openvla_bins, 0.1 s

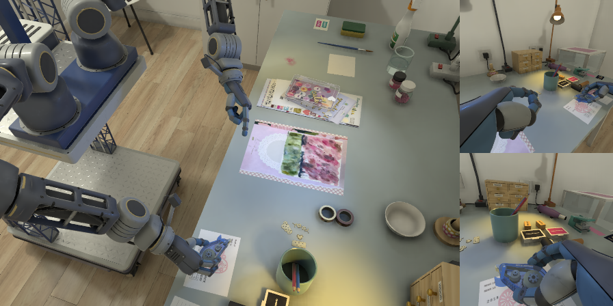R -44 238 777, 58 19 79, 50 68 -53, 36, tips 13 10 105, 20 58 105, 5 60 105, -9 37 47. L -4 -72 869, -40 91 11, -85 -41 33, 0, tips 28 -66 79, 25 -92 102, 5 -34 54, -8 -32 49. Camera 817, -1 -61 -79

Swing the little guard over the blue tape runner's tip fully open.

128 132 134 128 128 128 67 128 128 128 128 128 128 128 128 128 128 128 128 128 128 128 128 128 128 0 128 128 128 128 128 128 128 128 128 128 128 128
